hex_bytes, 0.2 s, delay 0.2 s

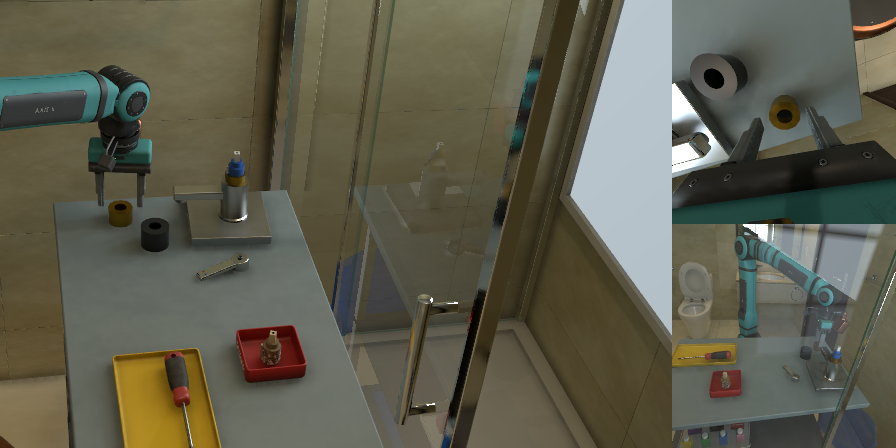R -275 1203 1703, 0 100 0, -99 0 -10, 60. Base. Camera 2104, 6 58 81, 99 -11 0

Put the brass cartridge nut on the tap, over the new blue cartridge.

7F78028EA800800800741800800800
